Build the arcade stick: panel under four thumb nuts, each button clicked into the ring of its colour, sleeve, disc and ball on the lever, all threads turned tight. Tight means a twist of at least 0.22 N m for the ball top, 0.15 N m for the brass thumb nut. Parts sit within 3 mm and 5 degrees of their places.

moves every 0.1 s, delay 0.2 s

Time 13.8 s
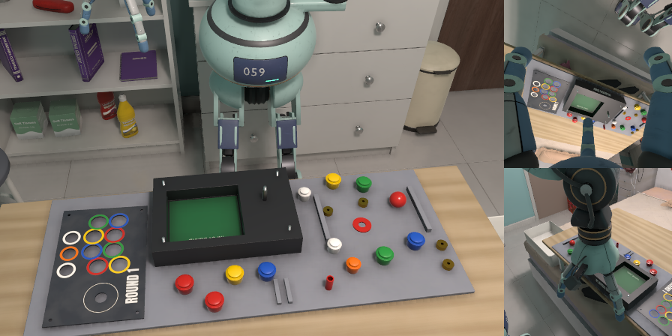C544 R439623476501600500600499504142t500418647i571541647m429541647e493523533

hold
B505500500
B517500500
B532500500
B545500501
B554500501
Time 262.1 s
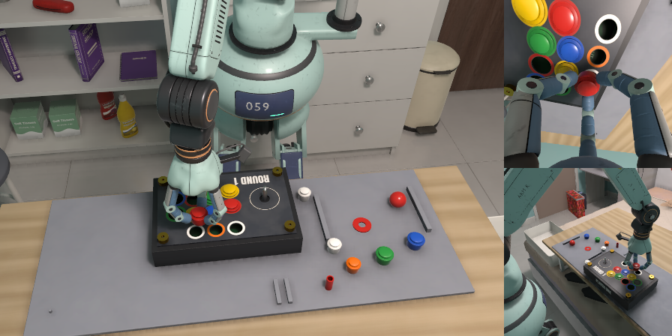C544 R475672406500600499490499401029t500477646i519510646m480511646e493543460

R494509523501498500500
R497508510
R499503503
hold
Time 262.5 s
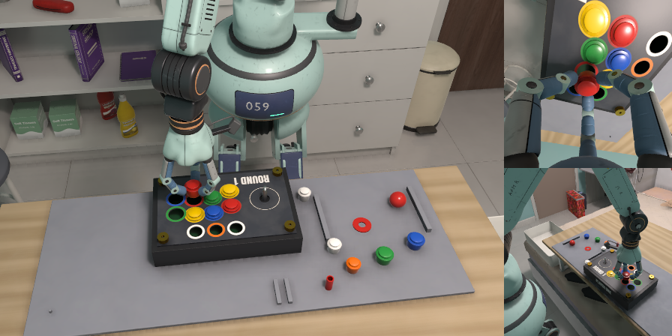C544 R473674418500600500493500400029t500477646i519510646m480511646e492540464

hold
R500506499
R500512498
R500514499
R500513499
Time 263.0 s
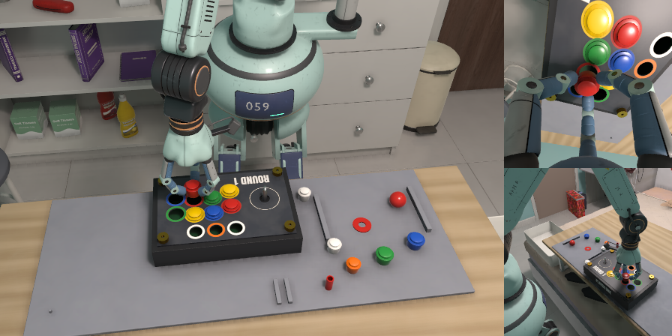C544 R473675418500600500493500400029t500477646i519510646m480511646e492541463

Rt500508497i490495496m509493496
R500503500
R500500500
hold
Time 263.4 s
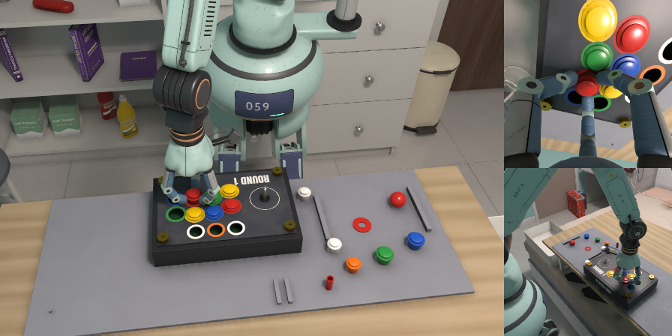C544 R473680417500600500493500400029t500477646i518510646m480511646e491544460

Rt500506498i493496497m507496497
Rt500502499i498499499m503499499
Rt500499500i501500500m499501500
Rt500497500i503502500m497501500
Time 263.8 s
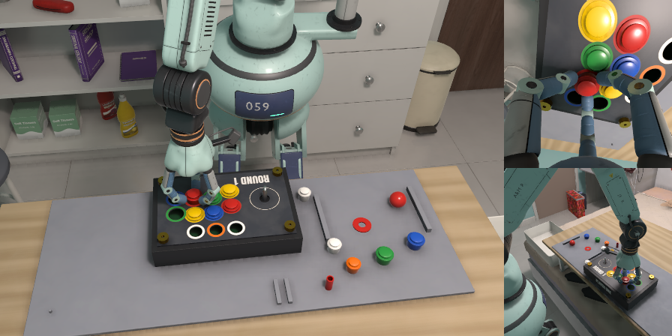C544 R473680417500600500493500400029t500476646i518510646m480511646e491544460

Rt500495500i504502500m496502500
Rt500494500i506504500m495503500
Rt500497500m497503500
hold
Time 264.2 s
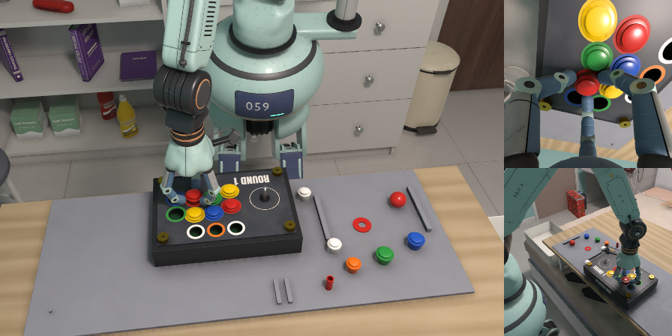C544 R473680417500600500493500400037t500472646i522512646m477512646e491544460

R500499499
R500493495499499500500
R499488490498499500500
R498492485497500500500
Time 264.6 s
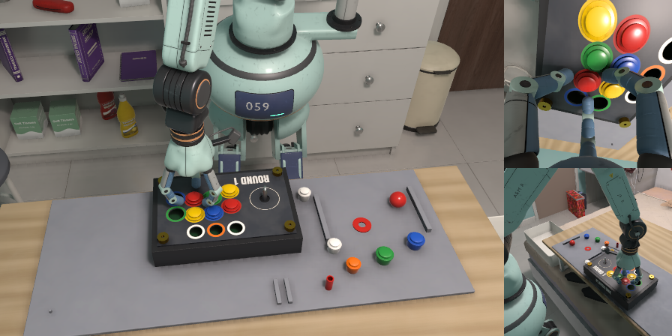C544 R473680417500600500493500400043t500470646i526515646m474515646e491543460

R498502483497500500500
R499510488
R500514495
R500516499
